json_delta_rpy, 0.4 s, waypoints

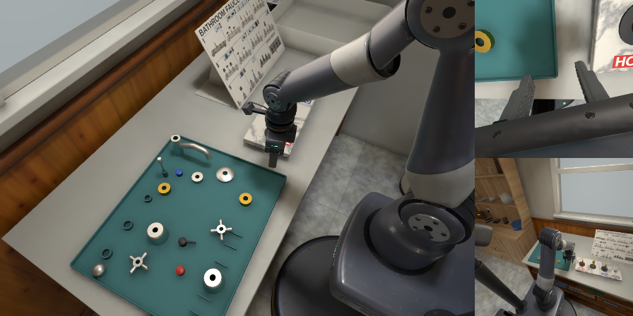R 419 -62 102, 0 0 -100, 31 -95 0, 55. Base. Camera 250 404 749, 31 -50 -81, -86 -51 -2

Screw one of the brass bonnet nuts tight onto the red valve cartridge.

{"arm": {"position": {"x": 16.5, "y": 110.6, "z": -25.2}, "rotation": {"roll": 0.9, "pitch": 0.4, "yaw": 2.1}}, "base": {"forward": 0.1, "left": 0.2, "turn_left": 0.1}}
